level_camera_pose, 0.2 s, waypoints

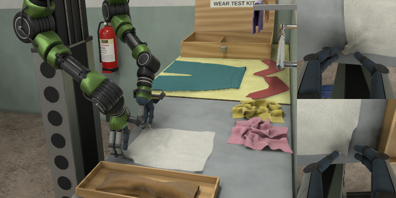R -119 576 1112, 0 100 0, -32 1 -95, 36, tips 0 -27 145, 12 26 147, -12 26 147. L -40 577 1341, 0 100 0, -33 0 -95, 36, tips 0 27 146, 12 -26 147, -12 -26 147. Base. Camera 1405, -2 34 94, 100 5 0
R470644528500600500468501405036t500500500i500500500m500500500 L490644585500600500467500405036t500500500i500500500m500500500 B500500500

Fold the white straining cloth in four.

L490643586500600500467500406037t500501500
